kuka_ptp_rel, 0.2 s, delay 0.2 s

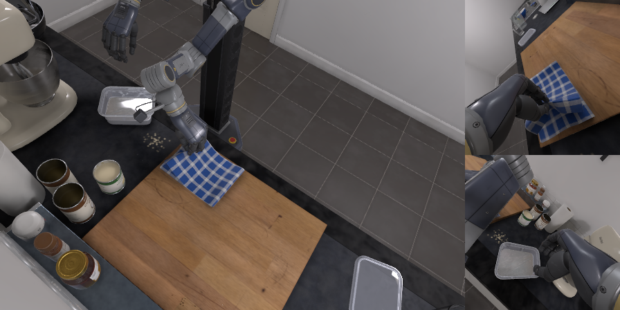R joints 17 90 -79 112 50 -90 75, 449 29 1131, 13 4 -99, 95 27 14, 32, tips 15 23 125, 21 70 125, 4 70 126, -12 70 122, -27 73 110. L joints -20 48 36 78 -65 -100 59, 533 340 1002, 0 1 -100, 0 -100 -1, 0, tips 15 -38 124, 22 -52 126, 4 -51 125, -12 -47 122, -28 -49 109. Torso joints 655. Camera 918 659 1754, -50 -23 -83, -57 81 12

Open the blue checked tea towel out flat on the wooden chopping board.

R: PTP_REL {A1 0.01, A2 -0.07, A3 -0.10, A4 0.02, A5 -0.10, A6 0.05, A7 0.04}
R: GRIP(32.1)
L: PTP_REL {A1 4.57, A2 1.50, A3 -4.82, A4 -2.16, A5 2.57, A6 -1.30, A7 -0.67}
